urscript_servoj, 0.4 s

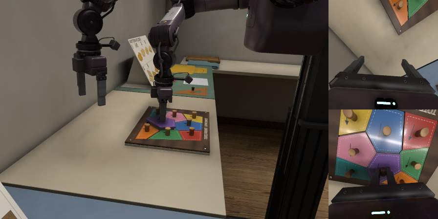R joints 82 10 -111 93 -68 -9 -25, 396 4 42, 0 0 -100, -29 96 0, 17. L joints 105 23 -127 74 -63 22 13, 583 185 156, 0 0 -100, -78 63 0, 110. Torso joints 805. Base. Camera 266 876 384, 13 -93 -33, -99 -16 5
servoj([1.4250, 0.1777, -1.9339, 1.6174, -1.1892, -0.1649, -0.4345]) # right
rq_move(215) # right
servoj([1.8387, 0.3979, -2.2203, 1.2941, -1.1055, 0.3758, 0.2264]) # left
rq_move(0) # left
set_torso([0.805])
set_base([0.000, 0.000, 0.0000])

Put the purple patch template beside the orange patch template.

servoj([1.4221, 0.1757, -1.9360, 1.6135, -1.1864, -0.1667, -0.4363]) # right
rq_move(254) # right
servoj([1.8386, 0.3970, -2.2193, 1.2950, -1.1060, 0.3753, 0.2279]) # left
set_base([0.000, 0.000, -0.0003])
